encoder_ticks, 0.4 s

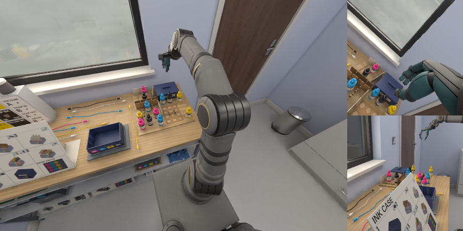R joints 24 9 18 80 9 46 -9, 573 -22 394, 16 10 -98, 99 -1 16, 19, tips 13 23 105, 20 55 105, 5 55 105. Torso joints 543. Base. Camera 11 133 710, 60 -21 -78, -33 -94 0
2322,2152,2258,2955,2153,2575,1950,19,13,23,105,20,55,105,5,55,105,543,0,0,2048

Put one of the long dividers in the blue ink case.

2152,2352,2237,2770,1981,2509,2142,19,13,24,105,20,55,106,5,55,105,543,0,0,2048
